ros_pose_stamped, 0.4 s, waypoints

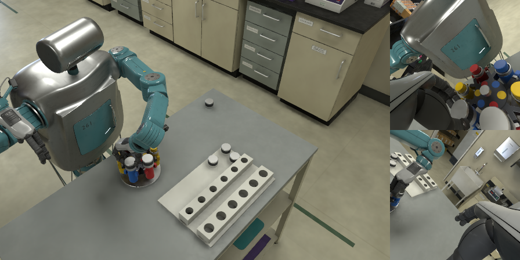R 299 -314 321, 0 0 -100, 100 -1 0, 96, tips 15 -12 123, 21 106 124, 4 106 125. L 438 -92 142, -2 -1 -100, 99 17 -3, 32, tips 15 -23 124, 21 -71 125, 4 -70 125. Base. Camera 1035 -568 1016, -40 59 -70, 83 56 1
right_pose: {position: {x: 0.2994, y: -0.3142, z: 0.3214}, orientation: {x: 0.711, y: 0.704, z: -0.001, w: 0.002}}
right_gripper: {position: 0.0960}
right_thumb: {thumb_x: 0.0150, thumb_y: -0.0121, thumb_z: 0.1231}
right_index: {index_x: 0.0212, index_y: 0.1057, index_z: 0.1242}
right_middle: {middle_x: 0.0040, middle_y: 0.1063, middle_z: 0.1253}
left_pose: {position: {x: 0.4382, y: -0.0918, z: 0.1421}, orientation: {x: -0.645, y: -0.764, z: 0.012, w: 0.005}}
left_gripper: {position: 0.0319}
left_thumb: {thumb_x: 0.0153, thumb_y: -0.0235, thumb_z: 0.1242}
left_index: {index_x: 0.0213, index_y: -0.0710, index_z: 0.1254}
left_middle: {middle_x: 0.0044, middle_y: -0.0697, middle_z: 0.1249}
base: {forward: 0.0000, left: 0.0000, turn_left: 0.000}

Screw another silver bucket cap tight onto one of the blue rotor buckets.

right_pose: {position: {x: 0.2994, y: -0.3136, z: 0.3218}, orientation: {x: 0.707, y: 0.707, z: 0.000, w: 0.000}}
right_thumb: {thumb_x: 0.0150, thumb_y: -0.0120, thumb_z: 0.1231}
right_index: {index_x: 0.0212, index_y: 0.1056, index_z: 0.1243}
left_pose: {position: {x: 0.4377, y: -0.0921, z: 0.1411}, orientation: {x: -0.679, y: -0.734, z: 0.007, w: 0.003}}
left_gripper: {position: 0.0362}
left_thumb: {thumb_x: 0.0154, thumb_y: -0.0220, thumb_z: 0.1244}
left_index: {index_x: 0.0212, index_y: -0.0727, index_z: 0.1255}
left_middle: {middle_x: 0.0042, middle_y: -0.0724, middle_z: 0.1250}
base: {forward: 0.0002, left: 0.0000, turn_left: 0.000}
